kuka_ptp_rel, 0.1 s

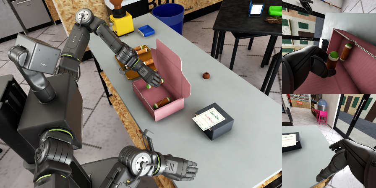R joints 128 87 -111 130 72 -67 88, 470 -302 160, 25 43 -87, 87 -50 0, 81, tips 13 -10 103, 18 89 104, 3 90 105, -11 90 102, -24 88 86. L joints -40 128 42 131 68 -29 6, 486 145 116, 55 16 -82, -28 96 0, 25, tips 12 -19 105, 17 -56 105, 3 -56 105, -11 -51 102, -24 -52 92. Torso joints 612. Base. Camera 373 -612 812, 3 71 -70, 98 -17 -13

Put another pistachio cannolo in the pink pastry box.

R: PTP_REL {A1 0.01, A2 0.06, A3 0.01, A4 0.04, A5 0.01, A6 -0.01, A7 -0.03}
L: PTP_REL {A1 -2.89, A2 -0.30, A3 0.52, A4 0.11, A5 -4.44, A6 -0.28, A7 2.53}
L: GRIP(9.6)
